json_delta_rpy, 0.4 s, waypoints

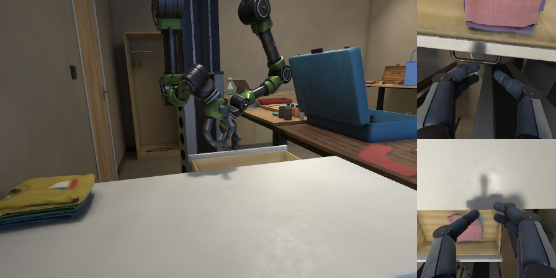R 423 -194 916, 11 -2 -99, -21 -98 0, 24, tips 0 -21 146, 12 20 147, -12 20 146. L 98 53 778, 8 4 -100, -27 -96 -6, 25, tips 0 22 145, 12 -20 147, -12 -20 146. Base. Camera 1216 -645 1149, -86 44 -24, 47 88 -4

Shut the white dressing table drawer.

{"right": {"position": {"x": 5.8, "y": -23.6, "z": 6.1}, "rotation": {"roll": -0.5, "pitch": -1.2, "yaw": 0.0}, "thumb": {"thumb_x": 0.0, "thumb_y": -0.5, "thumb_z": 0.3}, "index": {"index_x": 0.0, "index_y": -0.2, "index_z": -0.3}, "middle": {"middle_x": 0.0, "middle_y": 0.3, "middle_z": 0.0}}, "left": {"position": {"x": -0.7, "y": 0.0, "z": -25.4}, "rotation": {"roll": -0.1, "pitch": 0.0, "yaw": 0.0}, "grip": 0.20, "thumb": {"thumb_x": 0.0, "thumb_y": -0.1, "thumb_z": 0.6}, "middle": {"middle_x": 0.0, "middle_y": -0.4, "middle_z": 0.4}}, "base": {"forward": -0.1, "left": 0.1, "turn_left": 0.0}}
